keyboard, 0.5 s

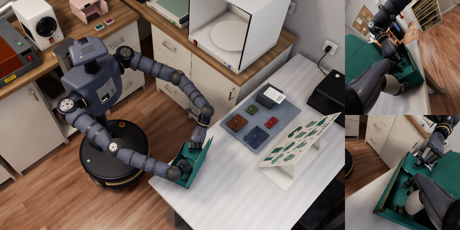R 22 1600 728, 0 100 0, 51 0 86, 36, tips 15 12 124, 15 83 126, 6 43 74, -10 40 66, -22 39 59. L 91 1561 861, -8 98 -17, 44 19 88, 14, tips 15 -35 124, 15 -84 125, 7 -44 71, -10 -41 63, -22 -39 57. Base. Camera 2418, -1 82 57, 100 1 0

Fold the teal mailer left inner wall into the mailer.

R> x2 thumb 1 0 0 index -1 -2 0 L> d1 r4 w1 k4 j2 x13 thumb 0 -4 -1 index 0 1 0 middle 0 0 -1
